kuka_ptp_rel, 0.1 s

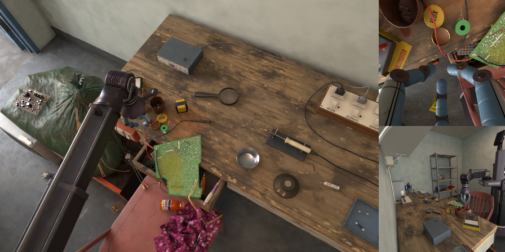R joints -60 212 212 0 -90 160, 480 749 95, 0 0 -100, -18 -98 0, 21, tips 0 -19 147, 16 9 146, -16 9 147. Torso joints 641. Camera 631 169 1059, 2 47 -88, 97 -22 -10

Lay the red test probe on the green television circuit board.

GRIP(21.9)
SET_torso({t1 -10.1})
